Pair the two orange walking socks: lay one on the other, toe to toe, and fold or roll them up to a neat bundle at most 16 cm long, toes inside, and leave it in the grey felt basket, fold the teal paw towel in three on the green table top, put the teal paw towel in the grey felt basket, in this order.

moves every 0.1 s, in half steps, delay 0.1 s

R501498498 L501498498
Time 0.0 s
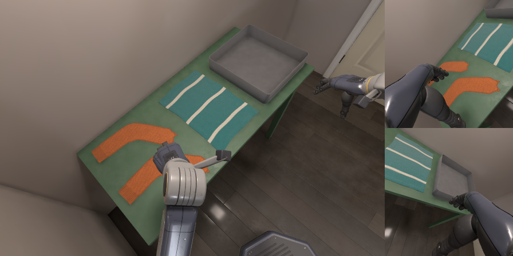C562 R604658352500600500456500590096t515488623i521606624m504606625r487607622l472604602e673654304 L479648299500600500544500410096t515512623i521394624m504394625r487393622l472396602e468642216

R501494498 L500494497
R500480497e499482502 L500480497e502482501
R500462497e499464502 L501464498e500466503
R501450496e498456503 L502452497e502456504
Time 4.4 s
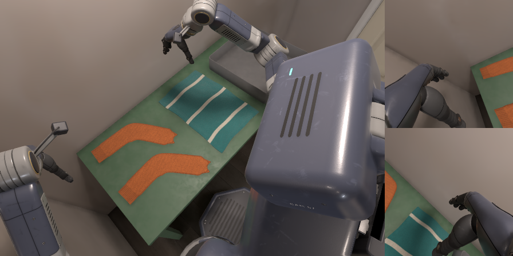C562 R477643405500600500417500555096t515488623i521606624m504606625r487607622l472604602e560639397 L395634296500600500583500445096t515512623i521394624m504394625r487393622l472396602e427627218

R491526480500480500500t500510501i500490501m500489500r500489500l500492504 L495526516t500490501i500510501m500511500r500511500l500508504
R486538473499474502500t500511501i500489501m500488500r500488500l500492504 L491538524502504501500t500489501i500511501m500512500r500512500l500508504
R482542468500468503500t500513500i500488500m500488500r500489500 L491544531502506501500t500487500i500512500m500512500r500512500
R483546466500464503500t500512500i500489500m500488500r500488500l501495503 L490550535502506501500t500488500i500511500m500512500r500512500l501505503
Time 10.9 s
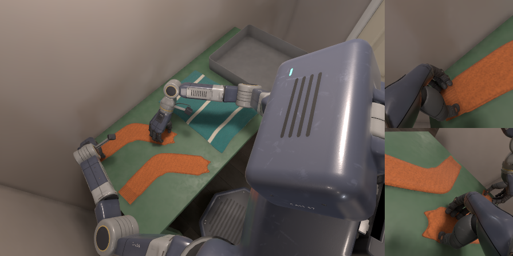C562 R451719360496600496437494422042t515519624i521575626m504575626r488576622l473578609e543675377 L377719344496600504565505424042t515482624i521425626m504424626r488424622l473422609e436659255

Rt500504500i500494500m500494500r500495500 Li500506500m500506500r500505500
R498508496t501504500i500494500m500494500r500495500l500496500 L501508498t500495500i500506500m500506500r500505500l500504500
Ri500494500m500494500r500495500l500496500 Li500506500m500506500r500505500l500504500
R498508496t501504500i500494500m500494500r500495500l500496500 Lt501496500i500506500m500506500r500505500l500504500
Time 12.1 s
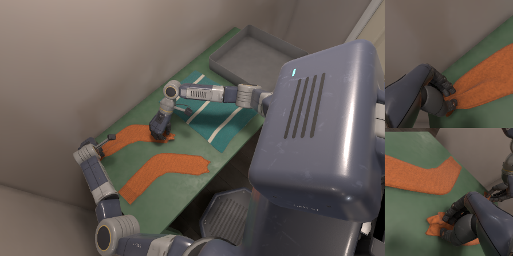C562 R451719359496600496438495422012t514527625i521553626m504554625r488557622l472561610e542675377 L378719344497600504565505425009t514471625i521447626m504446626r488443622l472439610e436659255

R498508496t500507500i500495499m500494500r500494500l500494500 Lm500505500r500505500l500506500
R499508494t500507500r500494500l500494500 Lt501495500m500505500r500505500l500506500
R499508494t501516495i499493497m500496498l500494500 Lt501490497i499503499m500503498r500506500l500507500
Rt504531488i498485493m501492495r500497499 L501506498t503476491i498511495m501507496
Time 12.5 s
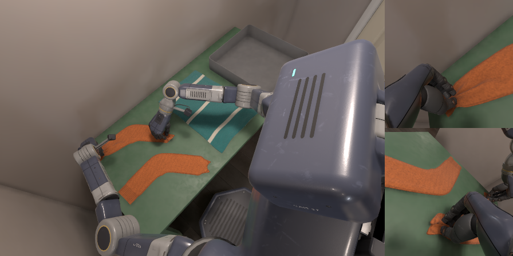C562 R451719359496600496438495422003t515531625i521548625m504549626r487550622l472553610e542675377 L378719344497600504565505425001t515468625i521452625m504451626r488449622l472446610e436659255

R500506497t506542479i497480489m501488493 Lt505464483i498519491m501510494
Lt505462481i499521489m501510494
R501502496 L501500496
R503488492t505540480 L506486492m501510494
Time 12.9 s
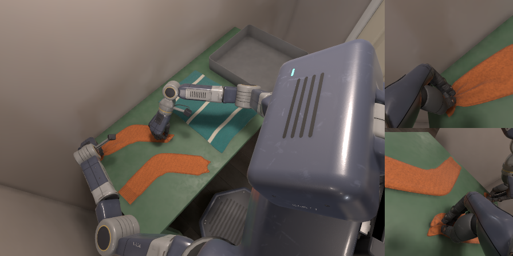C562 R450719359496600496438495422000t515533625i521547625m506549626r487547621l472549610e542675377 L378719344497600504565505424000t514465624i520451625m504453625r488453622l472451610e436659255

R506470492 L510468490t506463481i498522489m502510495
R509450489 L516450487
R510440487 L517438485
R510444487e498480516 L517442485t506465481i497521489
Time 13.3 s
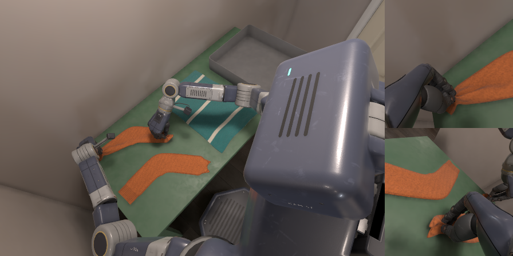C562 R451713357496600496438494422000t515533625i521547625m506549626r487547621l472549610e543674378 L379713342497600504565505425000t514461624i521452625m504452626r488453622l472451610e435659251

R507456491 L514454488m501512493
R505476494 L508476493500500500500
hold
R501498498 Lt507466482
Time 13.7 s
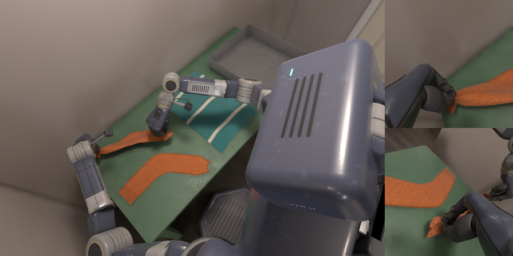C562 R453704355496600496438494422000t515533625i521547625m506549626r487547621l472549610e543671380 L382703340497600504566505425000t513460623i521455624m503452626r488453622l472451610e433658247

hold
hold
hold
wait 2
R513494490500498500500 L517494485500498500500e497500485
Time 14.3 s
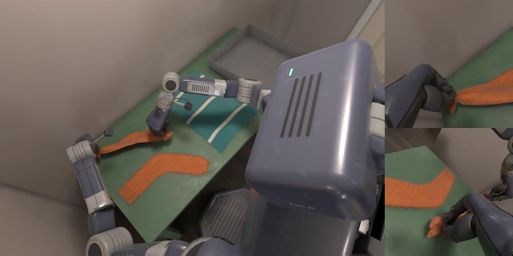C562 R452703355496600496438494422000t515533625i521547625m506550626r487547621l472549610e543671380 L382703340497600504566505425000t513459623i521455624m503451626r488453622l472451610e433658247

R529488480 L532488472
R543484468500496500500 L548484456500496500500
R551484461 L558482446500494500500
R554488458501496498500 L563488443500494500500
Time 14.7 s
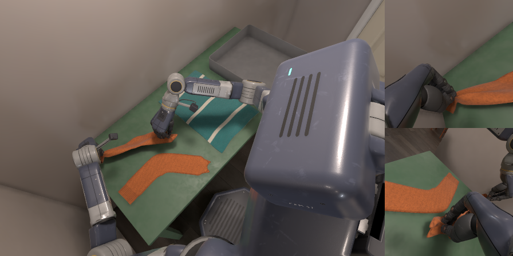C562 R461701349496600496439494421000t515533625i521547625m506549626r487547621l472549610e549674379 L391700332496600504568506427000t513459623i521455624m503451626r488453622l472451610e434661236

R555494457501494498500e533514490 L563496443498494499500e518524442
R555504457500494500500e537516486 L563506443e522524446
R555512459498494499500 L563514443498496499500e531532448
R554522458498494499500 L562522442498494499500e538538449
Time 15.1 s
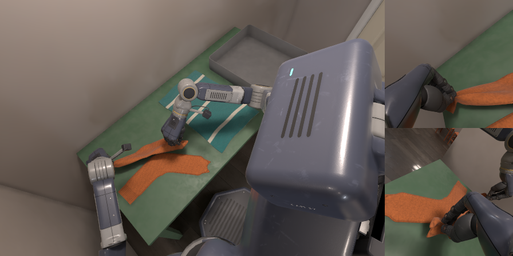C562 R471701341496600496442494419000t515533625i521547625m506549626r487547621l472549610e555677377 L403701321496600504570506429000t513459623i521455624m503451626r488453622l472451610e438666226

R552530454501494498500 L556530439498494499500e544538451
R545538449 L546540439498496499500e551538449
R538542449500496500500 L536546442498496499500e554534451
R530542452 L525544449
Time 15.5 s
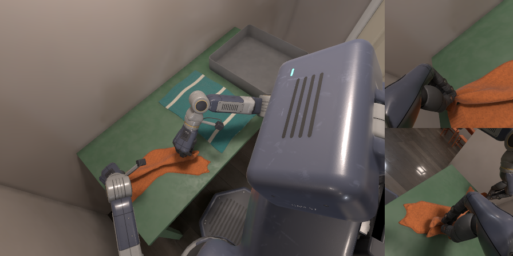C562 R481708331497600496445495417000t515533625i521547625m506549626r487547621l472549610e564684369 L414708308496600504573506432000t513459623i521455624m503451626r488453622l472451610e448675214

R522540459498496499500 L519540457
R516532467 L513532464500498500500
R513524477t505539482i497480490m499488493 L509522476t507472485i497517491
R509512489t503527488i498491495m498496496r499507501l499506501 L506512487t505483492i499506497m502504496r499493501l499494501
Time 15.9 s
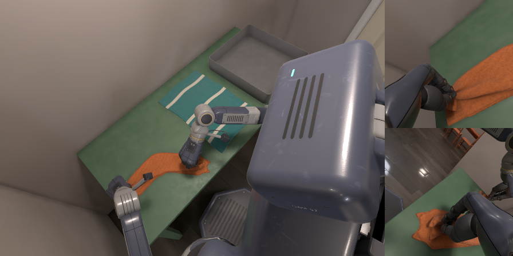C562 R486716323497600495447495415000t515533625i521547625m506549626r487547621l472549610e570689361 L417716299496600504574506433000t512455622i521455624m502450627r488453622l472451610e459680206

R506502499t501503498i500511501m498514500r499517502l498518501 Lt504508500i501485503m500487499r499479502l498484501
R506500505t500485500i500526501m499527502r500527501l499526500 Lt503525502i500470502m500475500r499470501l500472500
R505500507t501479500i501525500m501524500r500519500l501519499 Lt502531503i501475501m501480499r500479500l501478499
R505498504i501519500m501515499r501509499 Lt501522502i499484499m502486499r501492498
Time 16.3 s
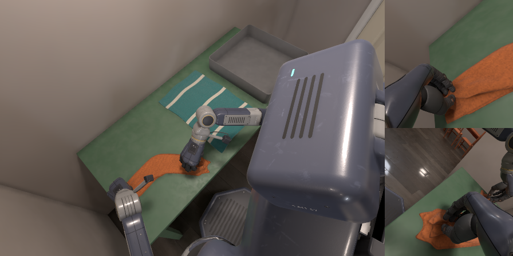C562 R487717323497600495447495415022t515529624i521564626m503568627r487567623l470570611e571689360 L417717298496600504574505433018t515468623i522436626m502433626r486429624l471430611e461681204

R506498505t500492500i500508499r501506499l502506499 Li499492500m501494499r501497498l501495499
R506500505t500499500i500502500m500501499 Lt500501500i499496500
R505500504
R503500502r500502500
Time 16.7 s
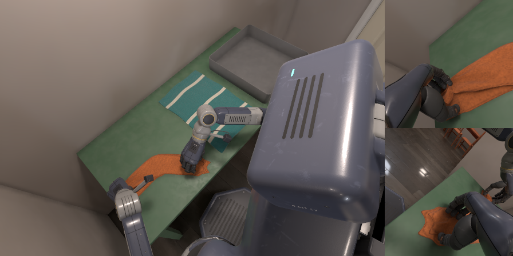C562 R487717324497600495447494415045t515516624i521577625m504577625r488576622l473578609e572689360 L417717298496600504574505433044t515483624i521425626m504424625r487424621l472422609e461681204

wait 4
L501500498
R502500501
hold
L502500501
R501500498
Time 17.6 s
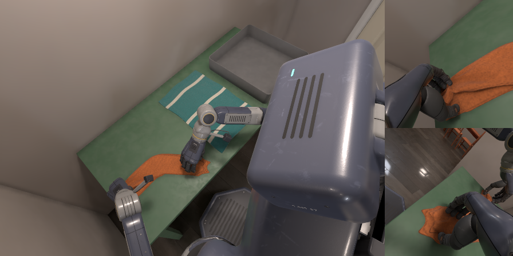C562 R487717324498600495447495415045t515517624i521576626m504577625r488577622l473578609e573689360 L417717298496600504574505433043t515483624i521424626m504424625r487423621l472422609e461681204

hold
L501498498t500498500i500502500m500502500r500501500l500501500
R503494500502502501500 L498484499t500496500i500503500m500501500r500507500l500507500
R503486500500504503500 L496464499498502499500t500499500i500502500r500504500l500502500
R503476500499506502500 L485444503498504499500t500495499i500504499m500502499r500506500l500506500
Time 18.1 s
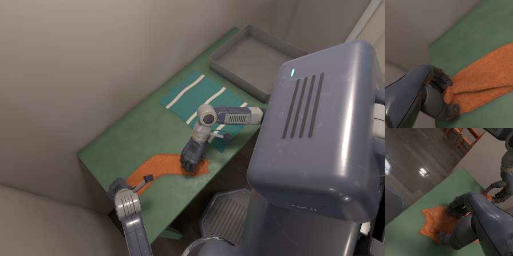C562 R487717324497600496447495416045t515517624i521576626m504577625r488577622l473578609e573689360 L417716299496600504574505433040t515481624i521426626m504425625r487425621l472423609e461681204

R503470500497508500500t500499500i500501500m500501500r500501500l500502500 L468430505498506499500t500499500i500500499m500502500r500498500l500498500e443456508
R504464501498512503500 L444438509498506499500i500499500e436448513
R507458501498514503500l500501500 L422454512498506499500t500502501e440448521
R514456501496514502500 L411466516498506499500
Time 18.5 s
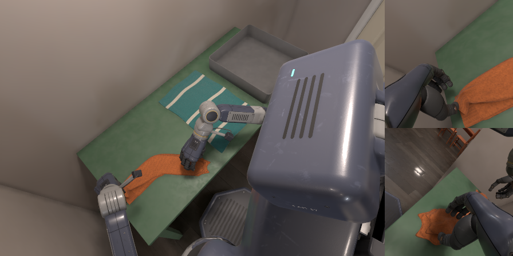C562 R488711325495600494441493420046t515516624i521577626m504577625r488577622l473580609e574689359 L409703300497600502572503430036t515479624i521428625m504426625r487427621l472425609e450672206

R522456502495514503500 L405474517498506499500
R525466504496514505500 L404480515500506500500
R525482504498514503500 L405480514500506500500
R520500503499512502500 L408482513500504500500e462456544
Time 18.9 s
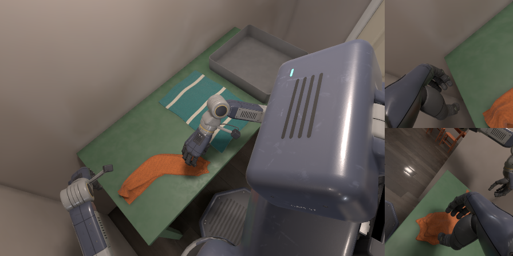C562 R491702325492599492433488427046t515516624i521577626m504577625r488578622l473580609e579689357 L389697303499600501568501427038t515480625i521426625m504427625r487426621l472424609e439662214

R514516501499508502500 L409484515500504500500e466456549
R512524502499504502500 L416484513499504502500e472462552
R510524500499504502500e528486504 L429486510499504502500
R507518501e523482513 L445490508
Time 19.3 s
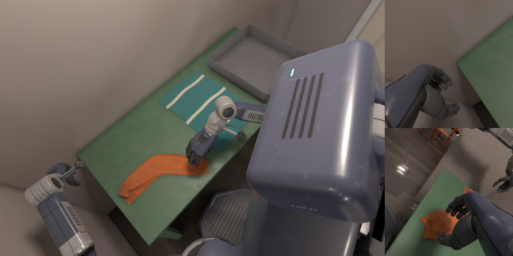C562 R494704326490599491428487432046t515516624i521577626m504577625r488578622l473580609e586688353 L369694307500600500565500424038t515480625i521426625m504427625r487426621l472424609e431653224

R507514501500502500500e517484514 L459492506
R506510499e510490510 L476494501499500502500
hold
hold
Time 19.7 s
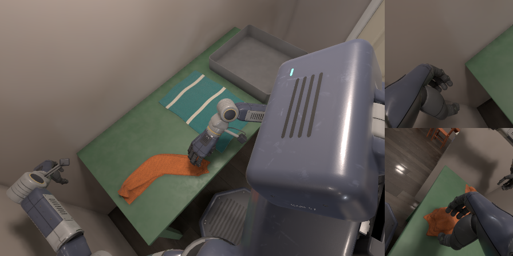C562 R495708326490599491427487433046t515516624i521577626m504577625r488578622l473580609e591684356 L359692308500600500564499424038t515480625i521426625m504427625r487426621l472424609e429648232

hold
R490508497499500502500e492498514
R480520497e483494525
R480530497e484498518
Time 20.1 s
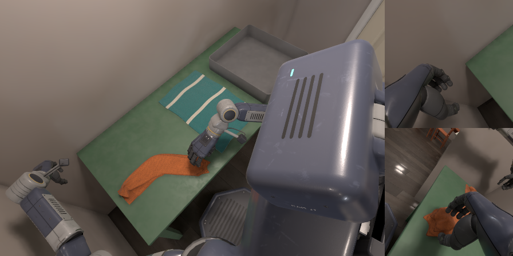C562 R494709325489599491427486433046t515516624i521577626m504577625r488578622l473580609e589683358 L359692308500600500564500424038t515480625i521426625m504427625r487426621l472424609e429648232

R484534498498502499500
R491530495
R497524498
R500516500
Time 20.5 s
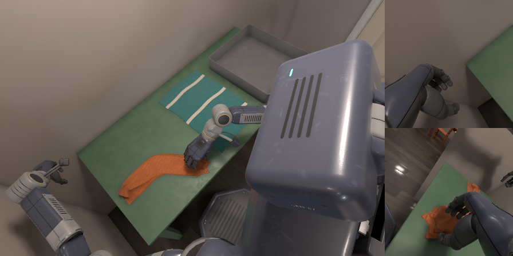C562 R490716325490599490427486434046t515516624i521577626m504577625r488578622l473580609e588684359 L359692308500600499564500424038t515480625i521426625m504427625r487426621l472424609e429648232

R501512498t500504500i500495500m500496500r500496500l500496500
R501508498499500502500t500505500r500495500l500495500
R500504497498500503500i500494500m500496500r500495500
R500504497496500505500t500504500i500494500m500496500r500495500l500495500
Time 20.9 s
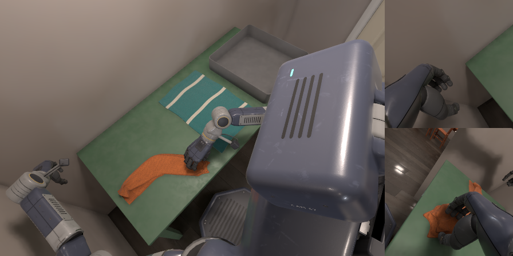C562 R490718325489599490427485434041t515518624i521574626m504575625r488575622l473577609e588684358 L359692308500600499564500424038t515480625i521426625m504427625r487426621l472424609e429648232

R498504496496500505500t500504500i500494500m500496500r500495500l500495500e504492511
R498504496496500505500i500494499m500496500r500495500l500495500e504486518
Rt500503500i500494499m500496500r500495500l500495500e503488515
R500504497496500505500t500503500i500495500m500496500r500495500l500495500
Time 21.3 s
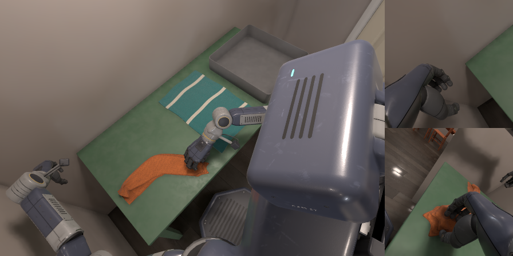C562 R489718324486598488427481434030t515523624i521566625m504569625r488568622l472570609e589682361 L359692308500600499564500424038t515480625i521426625m504427625r487426621l472424609e429648232

R498504496t500503500m500496500r500495500l500495500
R500504497496500505500t500503500i500496500m500496500r500495500l500495500
R500504497496500505500t500503501i500495500m500496500r500495500l500495500
R500504497498500503500i500495500m500496500r500495500l500495500e501496506
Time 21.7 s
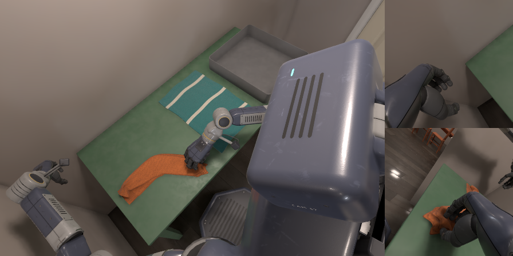C562 R489718324484598486428478434022t515527624i521561625m504565625r488562622l472565609e590682361 L359692308500600499564500424038t515480625i521426625m504427625r487426621l472424609e429648232

R498506496498500503500t500503500i500495500m500496500r500495500l500495500e499492514
R498506496495500503500t500504500i500495500m500496500r500495500l500494500e500490516
R500506497495500503500t500504500i500495500m500496500r500495500l500494500e500490513
R500506497496500505500i500495500m500495500r500494500l500494500
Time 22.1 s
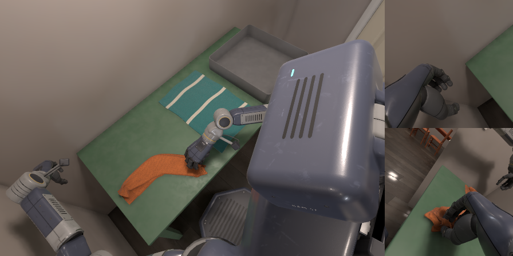C562 R488718323482597483428475435011t515531624i521555626m504560625r488556622l472558609e590680363 L359692308500600499564500424038t515480625i521426625m504427625r487426621l472424609e429648232

Rt500503501i500494499m500495500r500494500l501494500
Rt500503501i500494499m500495500r500494500l501495500
Rt500504501m500495500
Rt501502500i500495499m500494500
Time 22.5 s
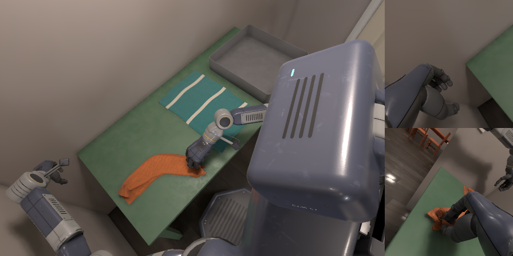C562 R488718323479596482429472436004t514534625i521552626m504555626r488550622l472551610e591679364 L359692308500600499564500424038t515480625i521426625m504427625r487426621l472424609e429648232

R498504499m500494499
R494492498500502497500m500493499r500499499
R488476496502506494500t501513497i499494498m500497498
R482456491506508489500t503528490i498487495m500494496
